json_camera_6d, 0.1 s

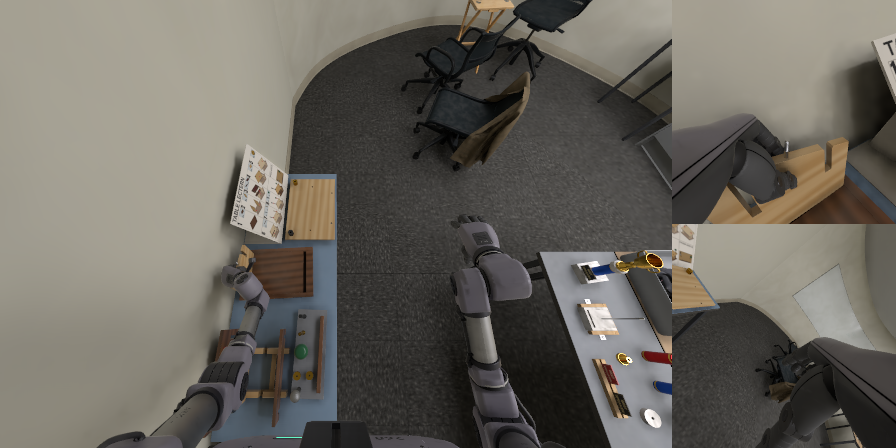R 373 50 661, 31 18 93, -13 -96 23, 96, tips 15 -12 123, 26 105 124, 5 106 125, -16 106 122, -40 102 103. L -413 189 962, -4 2 100, 99 11 4, 5, tips 16 -35 124, 21 -55 127, 5 -54 125, -11 -51 122, -29 -50 109. Base. Head 0 67. Camera 1103, 0 -39 -92
{"right": {"position": [0.373, 0.050, 0.661], "rotation": [-0.940, 0.197, 0.279, -0.133, -0.964, 0.232], "gripper": 0.096, "thumb": [0.015, -0.012, 0.123], "index": [0.026, 0.105, 0.124], "middle": [0.005, 0.106, 0.125], "ring": [-0.016, 0.106, 0.122], "little": [-0.040, 0.102, 0.103]}, "left": {"position": [-0.413, 0.189, 0.962], "rotation": [0.111, -0.994, 0.020, 0.993, 0.112, 0.041], "gripper": 0.005, "thumb": [0.016, -0.035, 0.124], "index": [0.021, -0.055, 0.127], "middle": [0.005, -0.054, 0.125], "ring": [-0.011, -0.051, 0.122], "little": [-0.029, -0.050, 0.109]}, "base": [0.000, 0.000, 0.000], "head": [0.000, 1.169]}

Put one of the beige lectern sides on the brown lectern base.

{"right": {"position": [0.373, 0.050, 0.661], "rotation": [-0.940, 0.196, 0.279, -0.133, -0.964, 0.232], "gripper": 0.096, "thumb": [0.015, -0.012, 0.123], "index": [0.026, 0.105, 0.124], "middle": [0.005, 0.106, 0.125], "ring": [-0.016, 0.106, 0.122], "little": [-0.040, 0.102, 0.103]}, "left": {"position": [-0.413, 0.193, 0.966], "rotation": [0.111, -0.994, -0.001, 0.993, 0.111, 0.043], "gripper": 0.000, "thumb": [0.021, -0.082, 0.096], "index": [0.018, -0.025, 0.111], "middle": [0.005, -0.043, 0.120], "ring": [-0.010, -0.042, 0.117], "little": [-0.030, -0.049, 0.109]}, "base": [0.000, 0.000, 0.000], "head": [0.002, 1.169]}
